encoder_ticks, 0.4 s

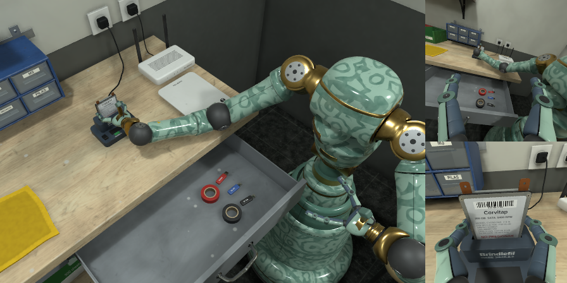R joints 51 32 0 58 -55 -76 163, 469 -564 240, 0 -99 -13, -100 0 1, 63, tips 0 -37 97, 0 37 97. L joints 49 34 2 112 -58 84 -108, 364 115 413, -4 -100 -7, -98 2 21, 83, tips 0 50 96, 0 -49 97. Torso joints 259. Camera 776 216 1021, -44 -46 -77, -72 69 0
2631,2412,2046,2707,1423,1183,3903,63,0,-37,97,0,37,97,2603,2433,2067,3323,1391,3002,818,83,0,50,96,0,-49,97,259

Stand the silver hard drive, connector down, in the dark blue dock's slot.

2632,2410,2046,2700,1422,1186,3907,48,0,9,79,0,-21,60,2604,2433,2066,3321,1391,3002,817,83,0,50,96,0,-49,97,259
